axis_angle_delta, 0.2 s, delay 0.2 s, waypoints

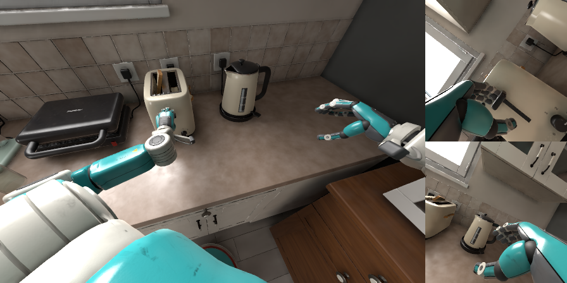R 382 -45 262, 15 69 -71, 79 35 50, 45, tips 10 3 82, 14 58 83, 3 58 83, -8 59 80, -18 57 72. L 335 330 137, 54 43 -73, -57 -45 -69, 38, tips 10 -7 82, 14 -55 83, 3 -55 83, -9 -55 81, -18 -56 73. Camera 93 39 453, 56 32 -76, 50 -87 0

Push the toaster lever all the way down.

right position: 0.0 0.0 0.0; rotation: -0.34 -0.76 0.56 0.4; gripper: 4.5; thumb: 0.0 0.1 0.0; middle: 0.0 0.0 0.0; ring: 0.0 0.0 0.1; little: -0.1 0.1 -0.1
left position: 0.0 0.0 -5.2; rotation: -0.50 0.87 -0.02 0.1; gripper: 3.7; thumb: 0.0 0.0 0.0; index: 0.0 0.2 -0.1; middle: 0.0 0.0 -0.1; ring: -0.1 0.0 0.1; little: 0.0 0.0 0.0
